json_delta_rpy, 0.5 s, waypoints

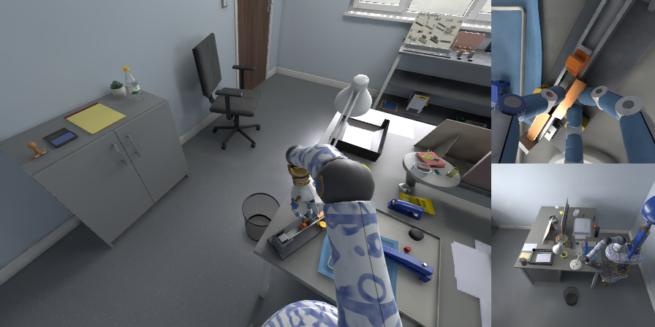R 477 205 60, -21 -43 -88, 41 78 -48, 14, tips 0 -18 147, 12 8 146, -10 7 147. Base. Head 31 46. Camera 9 193 764, 59 36 -72, 52 -85 0

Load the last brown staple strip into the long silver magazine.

{"arm": {"position": {"x": 0.2, "y": 0.3, "z": 14.4}, "grip": 0.00, "thumb": {"thumb_x": 0.0, "thumb_y": 4.7, "thumb_z": -1.8}, "index": {"index_x": -1.2, "index_y": -3.0, "index_z": -1.0}, "middle": {"middle_x": 1.1, "middle_y": -3.9, "middle_z": -2.0}}, "base": {"forward": 0.1, "left": 0.0, "turn_left": 0.0}}
